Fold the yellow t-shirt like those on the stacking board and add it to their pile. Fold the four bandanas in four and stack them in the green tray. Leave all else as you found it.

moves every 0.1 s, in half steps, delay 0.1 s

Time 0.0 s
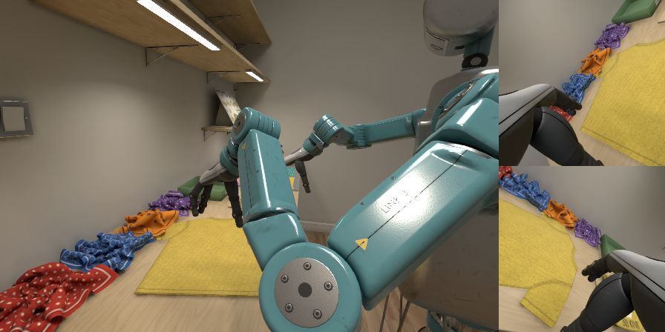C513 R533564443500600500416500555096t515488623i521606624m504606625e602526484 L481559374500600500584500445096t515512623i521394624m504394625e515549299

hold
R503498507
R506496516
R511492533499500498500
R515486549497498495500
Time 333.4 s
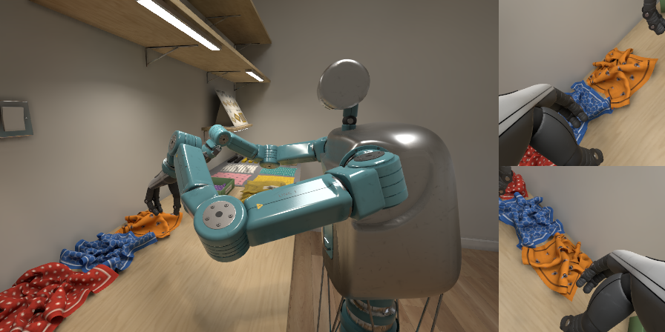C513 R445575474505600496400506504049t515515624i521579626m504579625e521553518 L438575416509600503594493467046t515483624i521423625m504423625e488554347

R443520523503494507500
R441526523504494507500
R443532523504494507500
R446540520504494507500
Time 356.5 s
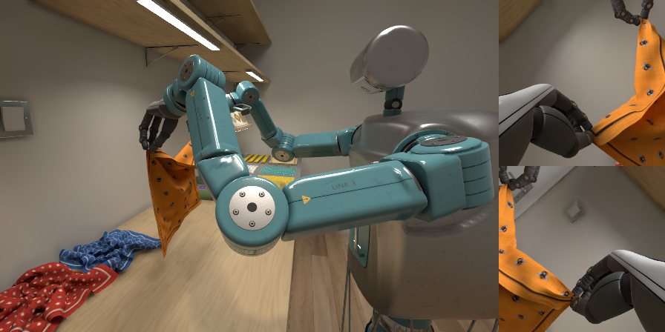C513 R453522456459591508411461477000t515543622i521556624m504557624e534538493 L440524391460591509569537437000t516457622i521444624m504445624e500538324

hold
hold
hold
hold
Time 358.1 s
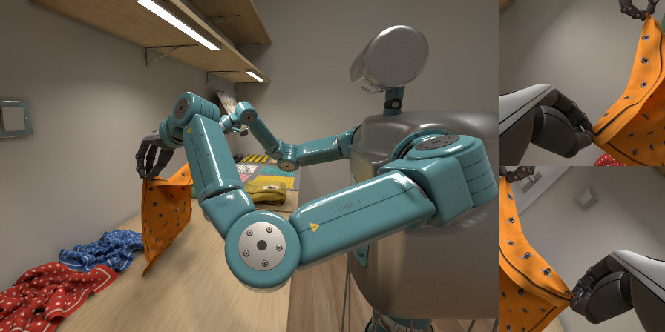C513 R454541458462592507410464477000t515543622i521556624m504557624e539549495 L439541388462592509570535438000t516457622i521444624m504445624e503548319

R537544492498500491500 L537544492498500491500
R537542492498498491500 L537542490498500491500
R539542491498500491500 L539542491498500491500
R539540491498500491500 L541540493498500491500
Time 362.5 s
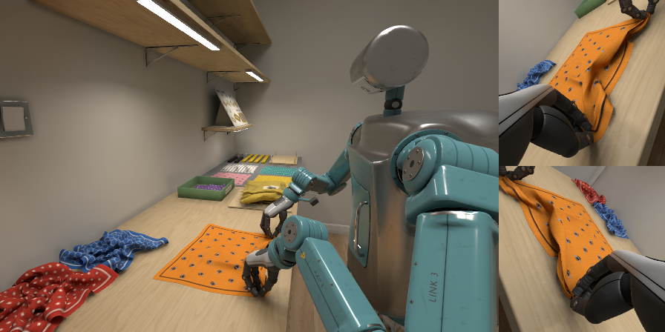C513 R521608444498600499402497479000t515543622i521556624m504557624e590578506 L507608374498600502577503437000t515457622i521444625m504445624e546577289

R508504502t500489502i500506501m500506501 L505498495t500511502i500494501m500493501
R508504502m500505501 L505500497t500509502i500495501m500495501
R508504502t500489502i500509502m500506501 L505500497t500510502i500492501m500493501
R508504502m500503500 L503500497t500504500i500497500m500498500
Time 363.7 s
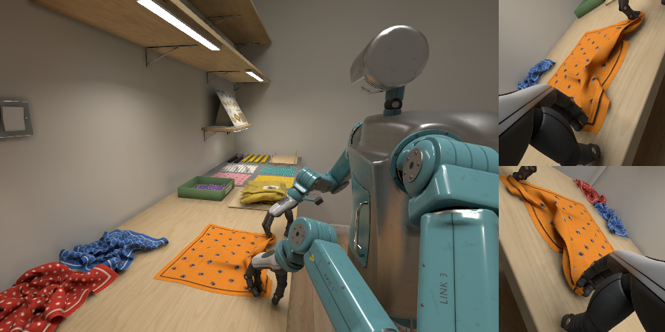C513 R525608445498600499402498478044t515517624i521579625m504572625e593577508 L510608371498600502577502437033t515477624i521429626m504429625e549575286

Rt500493500i500497501m500503500 Lt500505500
Rt500496500i500495501
hold
Rt500499500
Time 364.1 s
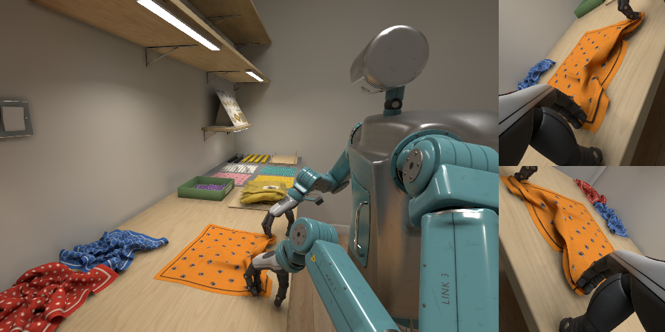C513 R525608445498600499402498479050t515512624i521577626m504576625e593577508 L510608371498600502577502437043t515482624i521424626m504424625e549575285

Rt501501501i500498500
R500498500t501502501e526526469 L500494500e515508506
R502482500t501503501e549540433 L500480498e528504513
R504466501t500504500e546516437 L502464499e529488515
R504458501t500504500e525482463 L502458500e524474512
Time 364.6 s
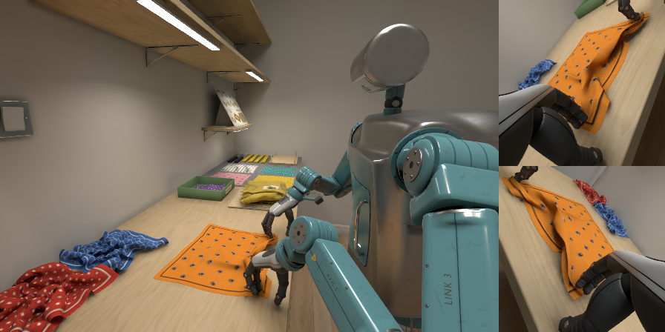C513 R525607445498600499402498478047t516514625i521575626m504576625e598581502 L510606371498600502577502437043t515482624i521424626m504424625e552576287

R500466502i500501500e513474480 L500466502e520476511
R498482500e508486485 L500482500e516490510
Re504500491 Le511502507
R500500500
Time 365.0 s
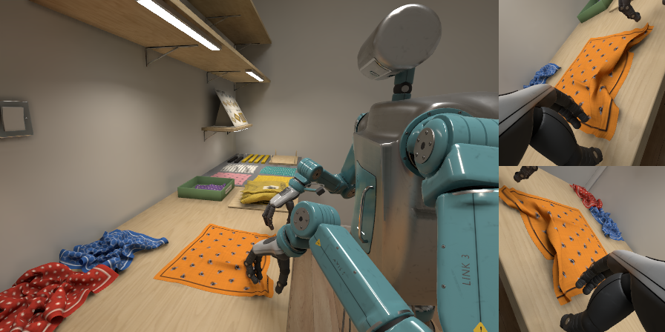C513 R525600445498600499402498479044t516517625i521576626m504576625e602577496 L510599371498600502577502437043t515482624i521424626m504424625e556571289

hold
hold
hold
R494492499501502496500t499497500i500503500m500503500 L495492505499496498500t500502500i500498500m500498500
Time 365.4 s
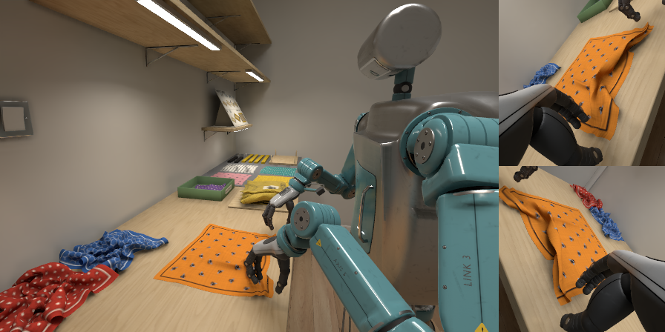C513 R525600445498600499402498479044t516517625i521576626m504576625e602578495 L510599371498600502577502437043t515482624i521424626m504424625e556572289

R486484497500506492500t499496500i500504500m500504500 L487484509497492493500t500505500i500495500m500495500
R476472496499512487500m500504500 L480474514495486488500
R470464495500516484500 L475466517494482484500i500497500
R469458493500518482500 L475460521494480482500
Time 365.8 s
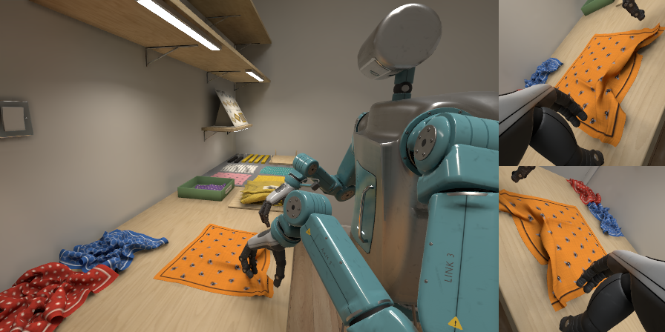C513 R522596445504600499401504484051t515514625i521580626m504580625e595579493 L508595372504600499582496442051t515486624i521420626m504420625e552574295

R469458493498518481500 L473460520492478482500
R469458493498516481500e411486475 L475460521492478482500e429488563
R468460495498516481500e409468493 L475460521492480482500e426474550
R467460492500516482500e406442523 L473460520492480484500e428464543
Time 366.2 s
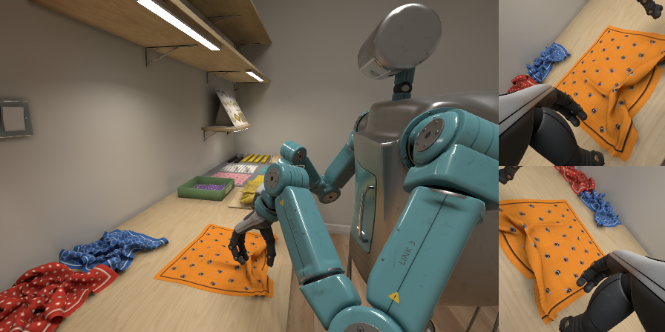C513 R517588443516599497401516495052t515514625i521580626m504580625e576579486 L503588376516599496588484454052t515487624i521420626m504419625e538575309

R469460493500516482500e412424541 L473462520494480484500e432458537
R476468498499514485500e433430538 L480468516495484486500e444456520
R484478500498512489500e458452523 L487478511496488491500e457460506
R492488498e479474509 L493488504e478474499
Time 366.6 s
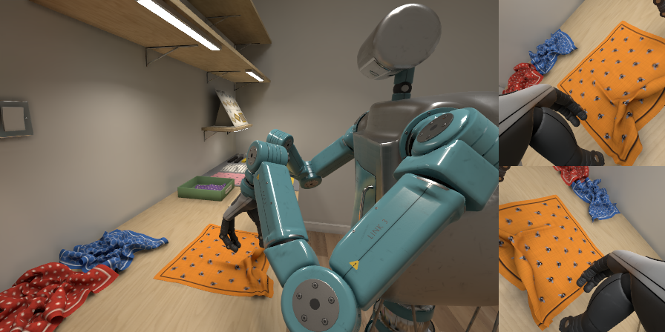C513 R511580442529596495405529507052t515514625i521580626m504580625e559566491 L498580380529596494590471469052t515487624i521420626m504419625e524566316

L496496501500498498500
hold
hold
hold
R495502503t500495500i500505500m500505500 L496502501500500502500t500505500i500495500m500495500
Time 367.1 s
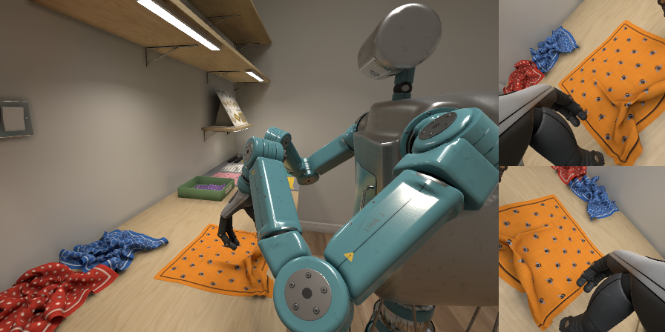C513 R511579442530595494405530509052t515514625i521580626m504580625e557563493 L498579381530595494590469470052t515487624i521420626m504419625e521563316

R489504504501502502500e499490512 L489506502501498504500e495490488
R482510506503504507500i500505500e499482520 L479510503501498506500e491480479
R478514507504506509500e500478525 L470514503502498511500e489476477
R475520510503508513500e505482524 L464520504503498513500e493480478
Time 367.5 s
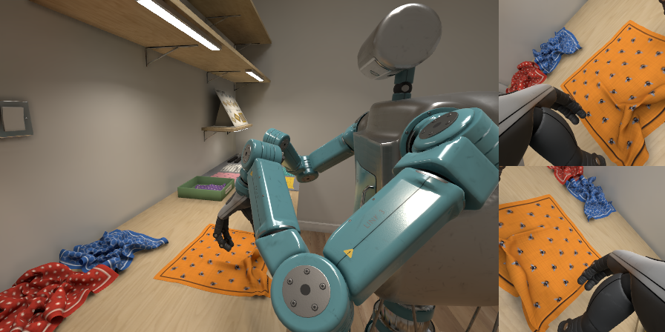C513 R508580442527596494404528511061t515509625i521585626m504585625e556561495 L495580381527596495592472471061t515491624i521415626m504415625e520561314

R470524513503510515500e508492516 L460524505503498515500e500490484
R471528511505510515500 L459530507503498515500
R473532510505510515500 L462532505502498517500
R475536509506510518500 L466536504504498517500
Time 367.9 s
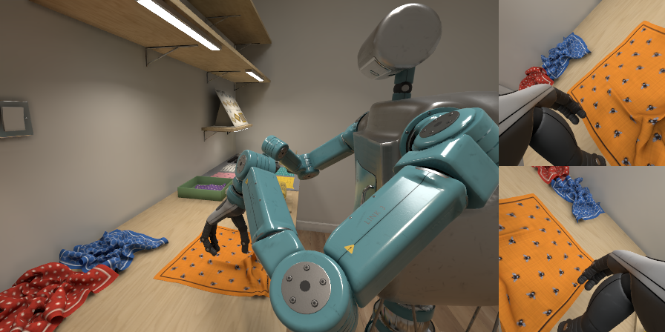C513 R501585445517598496403517518062t515509625i521586626m504585625e558559498 L486586382517598496594483472062t515491624i521415626m504415625e519559311

R477540509506512520500 L470540505506496520500
R482544508506512520500 L479546503505496522500
R488548505506512520500 L485548503503496521500e530530493
R496552501505510515500 L494550501503498515500
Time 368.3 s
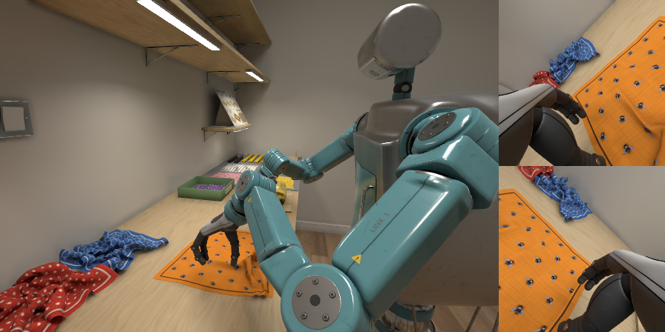C513 R496594447503600499404503526062t515509625i521586626m504585625e562563497 L480594383503600500597497474062t515491624i521415626m504415625e523562309

R500552500e525528490 L498552501502498509500
R500546500501502502500e521522491 L500548500
R500538500e514514495 L500540500
R500528500 L500528500
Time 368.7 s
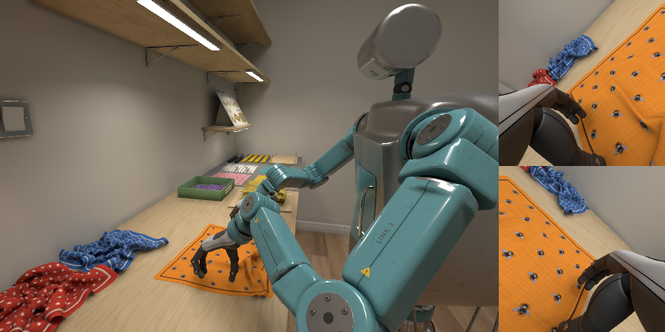C513 R496604447498600501405498530062t515509625i521586626m504585625e566568496 L479604383497600501597503475062t515491624i521415626m504415625e528567308

R500520498 L500520500
R500510500
L500502500
hold
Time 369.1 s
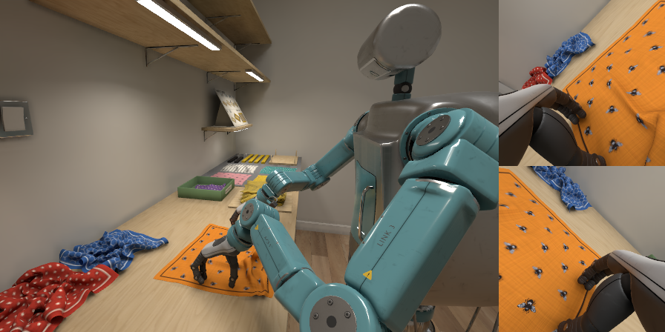C513 R496608447498600501405498530062t515509625i521586626m504585625e568569495 L479608383497600501597503475062t515492624i521415626m504415625e530568308

hold
R500502500 L500502500
R500504500 L500504500t501501500
R500506500 L500506500
R500506500t500499500
R500508500
hold
R500506500t501500500 Lt501498500i500501500m500501500
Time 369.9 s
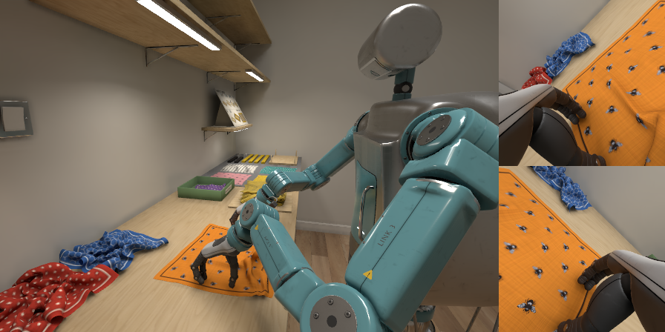C513 R496608447498600501405498530062t515508625i521586626m504585625e568569495 L479608383498600501597503475062t514492624i521415626m504415625e530568308

Rt501505500i500498500m500498500 Lt501494500i500504500m500502500
Rt501502500i500499500 Lt501498500i500501500m500501500
Rm500499500 Lt501493500i500503500m500502500
Rt501508500i500496500m500498500 Lt501499500i500500499
Rt501513499i500492499m500496499 Lt501498500i500500499
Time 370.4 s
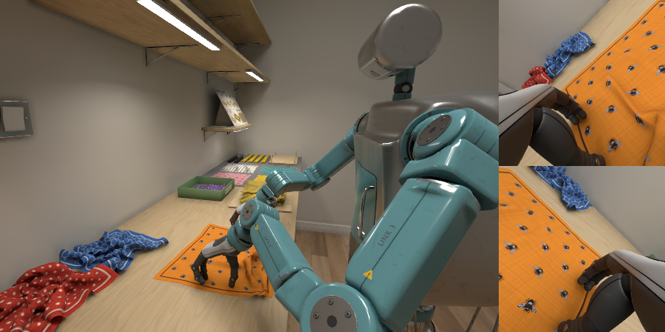C513 R496608447498600501405498530061t515509624i521585626m504584625e568569495 L479608383498600501597502475059t515491624i521417626m504416625e530569308

Rt501515499i500492499m500495499 Li500501500
Rt501514498i500492499m500494499 Lt501494500i500503501m500501500
Rt501509499m500494500 Lt500497500i500502501m500502500
Rt500503500i500497500 Lt501495500i500502500
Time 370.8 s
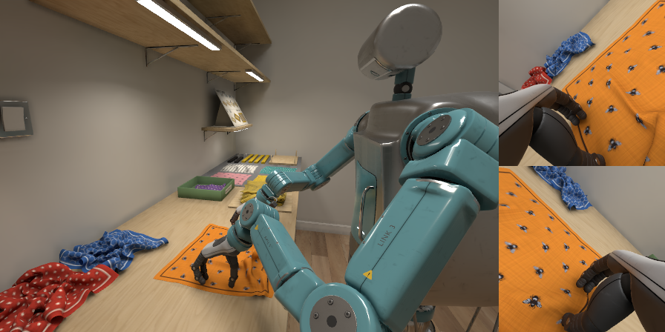C513 R496608447498600501405498530042t515521624i521576625m504579624e568569495 L479608383498600501597502475057t515490624i521419625m504417625e530569308

Rm500497501 Lt501490499i500505499m500504499
Rt500498501m500498501 Lt501498500i500502500m500501500
R500506500 Li500498500
Rm500498500
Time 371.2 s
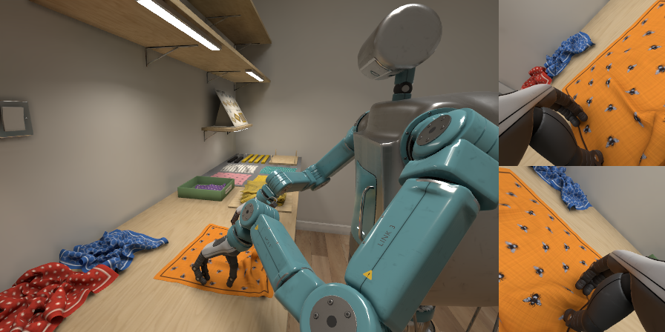C513 R496608447498600501405498530035t516524623i521573625m504574625e568569495 L479608383498600501597502475048t515485624i521423625m504420625e530569308

Rt500498501m500499500 Lt500499501i500501500m500501500
Rt500495501i500502501m500502500 L500506498t500495500i500506500m500502500
Rt500493501i500504501m500504500 Lt500499500i500501500m500501500
Rt500492501m500505500 Lt500494500i500503500m500503500
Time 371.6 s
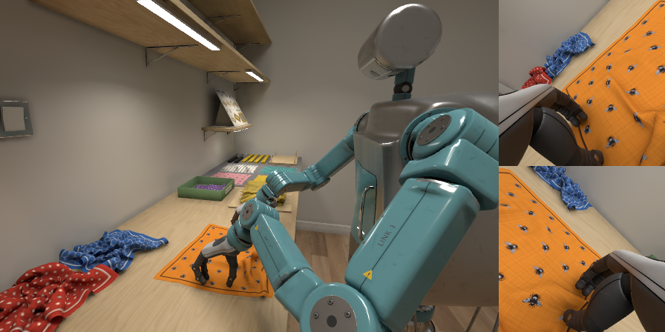C513 R496608447498600501405498530035t515524624i521574625m504573625e568569495 L479608383498600501597502475048t515485624i521422625m504420625e530569308

Rt500491501m500503500 Lt500500501i500498500m500501500
Rt500491501i500501500
R502508500t500491500 L498506500t500501500
Rt500492500
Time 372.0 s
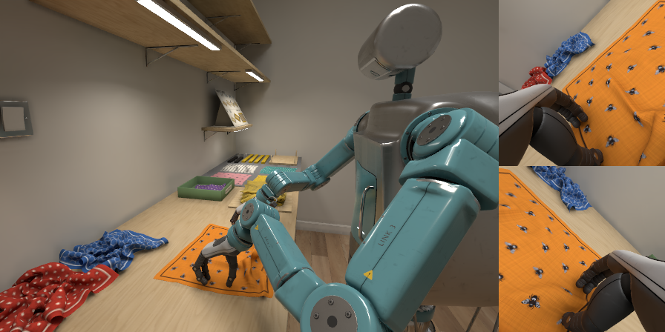C513 R496608447498600501405498530043t515519624i521577626m504578625e568569495 L479608383498600501597502475046t515484625i521423625m504422625e530568308

Rt500501500i500498500m500499500 Lt500498500i500501500m500501500
R502506500t500509499i500495499m500498499 Lt500493500i500504500m500502500
Rt501514499i500492499m500496499 Lt500498500i500501500m500501500
Rt501515498i500492499m500496499 Lt501493499i500504499m500502499
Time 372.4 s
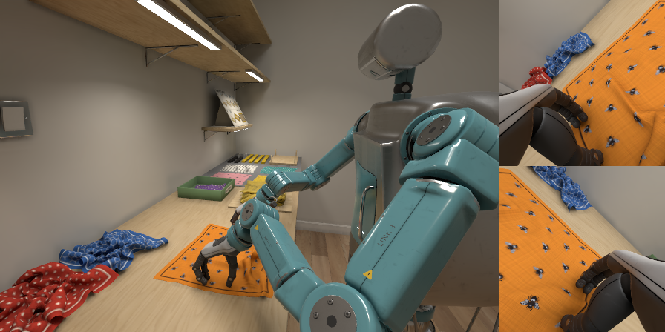C513 R496608447498600501405498530044t515518624i521575625m504577625e568569495 L479608383498600501597502475046t515484625i521423625m504423625e530569308

R500506502t501511498i500494499m500496500 Lt501489498i500506499m500504499
Rt500508499i500495499m500496500 L500504498t501486498i500508499m500505499
R500506500t500502500i500498500 Li500507499
Rt500498501i500500501 Lt500505501i500498501m500500501
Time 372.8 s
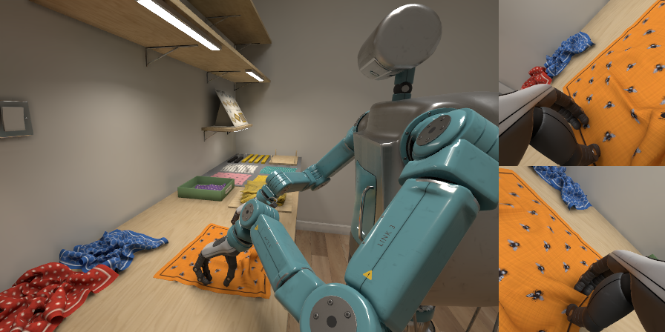C513 R496608447498600501405498530024t516531622i521567624m504573624e568569495 L479608383498600501597502475035t515477623i521428625m504426624e530569308

R502506500 L500504500m500499501
Rt500496502 Lt499511502
Ri500502500 L500506500t500504501i500499500
R502508500t499494502i500503501m500499501 Lt500497500i500504499m500501500
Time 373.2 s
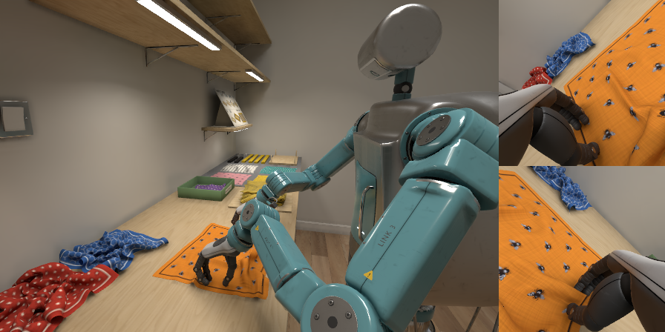C513 R496608447497600501405497530021t516533622i521566625m504571624e568569495 L479608383497600501597503475033t515475624i521428625m504427625e530569308

Rt499492502i500503501 Lt501491498i500507498m500503499
Rt499491502 Lt501488498i500508499m500504499
R502508500t499495501i500499500 Lt501492498i500505499
Rt499494501m500497500 Lt500493499i500504500m500503500
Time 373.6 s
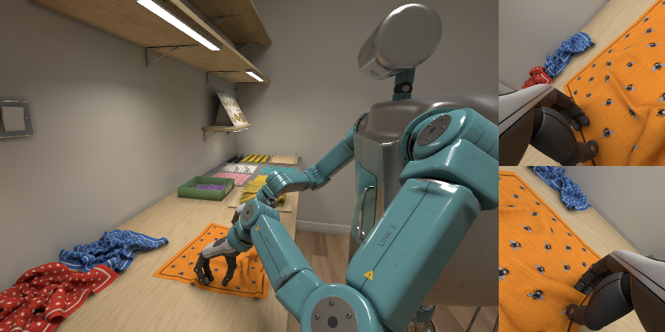C513 R496608447497600501405497530023t516532623i521569626m504570625e568569495 L479608383498600501597503475023t516469623i521434624m504430624e530569308

Rt499497501i500496500m500495500 L500504500i500504500m500503500
R504506499t500501500i500497499m500499499 Lt500496500m500503500
Rt500506499i500494498m500498499 L500506500t500496499i500504499m500503500
R502508500t501510498i500492498m500497499 Lt500496499m500503500
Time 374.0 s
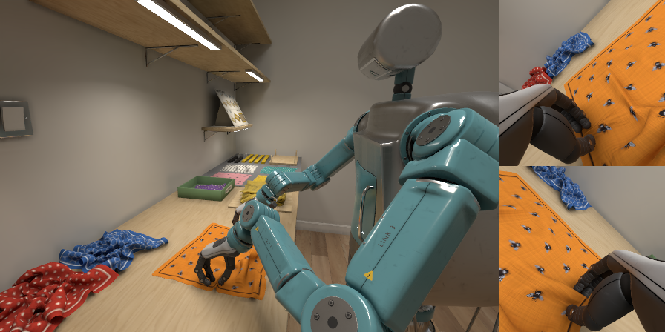C513 R496608447498600501405498530020t516532623i521566625m504566625e568569495 L479608383497600501597503475012t516463622i521439624m504433624e530569308

Li500503500m500503500
R500506500500500500500 Lt500500501i500501500
Rt500505499i500496499m500498500 Lt500499500i500502500m500502500
Rt500505499m500498500 L502506500t500497500i500502500m500502500
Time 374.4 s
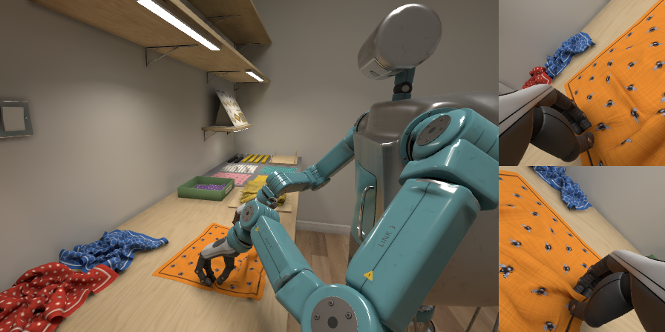C513 R496608447498600501405498530009t516538622i521560624m504564624e568569495 L479609383497600501597503475006t516460621i521442623m504436624e530569308

Rt501506499i500495499m500498500 Li500503499m500502500
Rt501506498m500498500
R502508500i499496499m500498500 Lt500497499i500503499m500502500
Rt500505498i499496499m500498500
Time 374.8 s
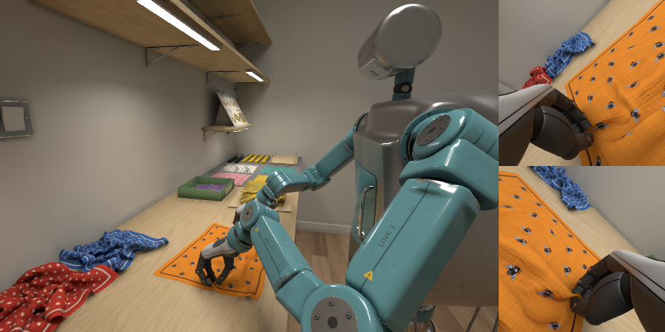C513 R496609447497600501405497530003t516542622i521557624m504561623e568569495 L479609383497600501597503475002t516458621i521444623m504439623e530569308

R502506500 L502506500
Lt500497499m500502500
Rt501504499
R502508500
hold
Ri500496499m500499500
Lt500496499
hold
R502506500t501505499m500499500
R502502500 L502502500
R501494502 L502494499
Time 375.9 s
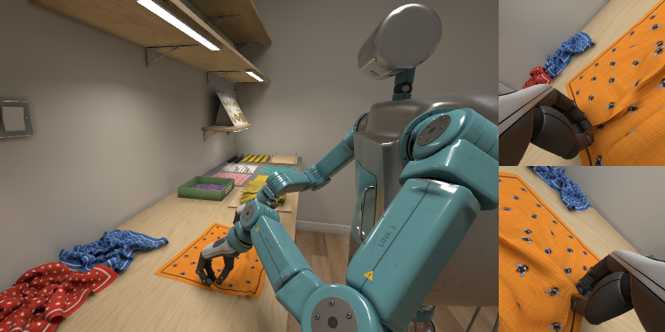C513 R496609447497600501405497530000t516542622i521556624m504559623e568569495 L479609383497600501597503475001t516458622i521444623m504440624e530569308

R501480502500498498500m500498500 L502480499499502498500i499504499
R501466502t501505498i500495498 L500466500m500501500
R501458502499496498500 L498456500500502498500
R501452502i500494498 L498452500501502496500m500501500
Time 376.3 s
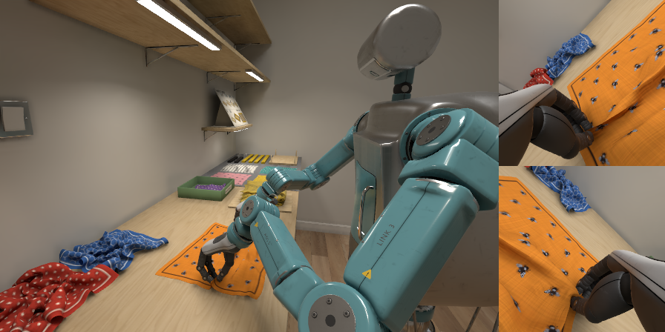C513 R496605447498600501404498529000t516543622i521557624m504558624e567568496 L479605383498600500597502475000t516458622i521444623m504441623e529568308

R500448500499496496500 L499448498499502496500t501496499i500504499
R500448500 L499448498
R500450498499500496500 L497448495499504496500t501495498m500501500
R501448494499506496500e471482493 L496448493497506495500i500505499
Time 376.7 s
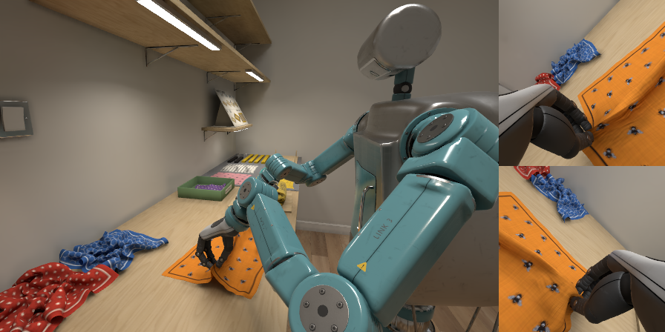C513 R496594447500600500404500527000t516543622i521556624m504557623e564565497 L479594383500600500596500473000t516458622i521444624m504442624e525565308

R503450488499508494500 L493450488497508495500m500501500
R506452485499508494500 L491452486497510493500
R509454481497508495500 L488454481499510494500t501494498m500501500
R509454478497510495500 L486454480499508496500
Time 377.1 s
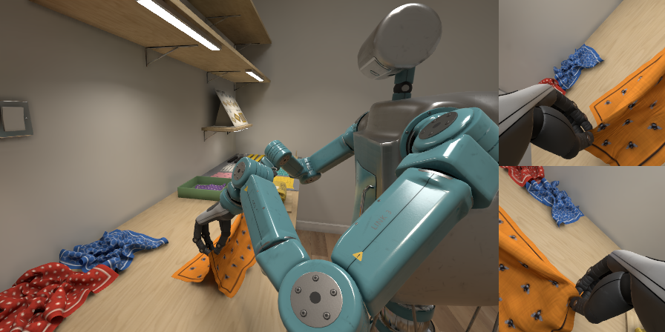C513 R497584445504600499405504531000t516543622i521556624m504557623e558562494 L478584381504600498595496468000t516458622i521445624m504442624e521559308

R511458472497510495500e456468485 L486458480497508495500
R511458470499510496500e444428509 L485460478497510495500m500501500e484468488
R515462471499510494500e444404520 L485462478497510493500i500505498
R519464472497512493500e450402513 L486464480499510494500
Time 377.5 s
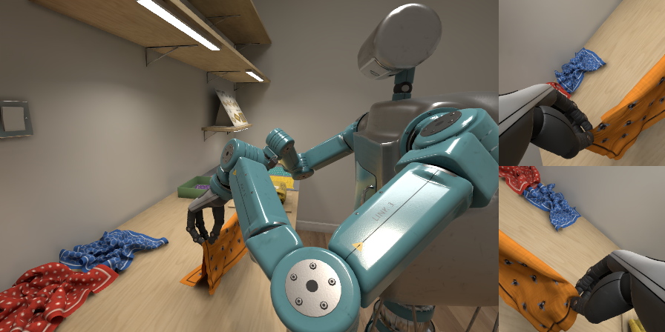C513 R500575440507600497408507537000t516543622i521556624m504557623e549555492 L475575376507600496592492462000t516458622i521445624m504443624e518554306

R522468468496516493500e454408501 L490470483497516493500
R525474465496520493500e457414492 L491474486497520495500
R529478464496522493500e461422483 L492476490497522495500
R531480466495522495500e468432478 L494480490497522495500
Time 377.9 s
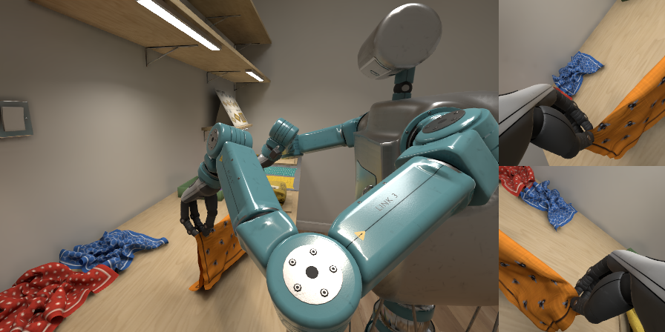C513 R504568433511599494413512547000t516543622i521556624m504557623e539536493 L473568372511599494587487452000t516458622i522445624m504443624e516549304

R533480467497522495500e472440471 L496482493497522497500
R533484465497520495500e475448467 L497484493497520497500
R535486463497520495500e477454466 L497488493497518495500
R535490465495520495500e482462465 L497490493497518495500
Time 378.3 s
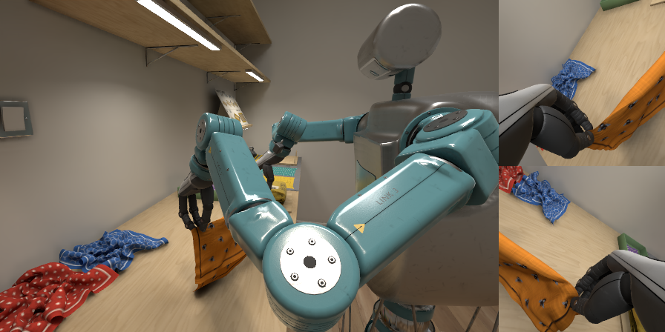C513 R511564426513599490421516560000t516543622i521556624m504557623e533523487 L472564371512599490578484440000t516458622i522445624m504443624e514545303

R537492466497518495500e483468467 L499492496497518497500
R536494468497516497500e486472466 L499492498497518497500
R532494469497514497500e487472466 L500496498497516497500
R527496473499514498500e489470469 L500498498499512498500
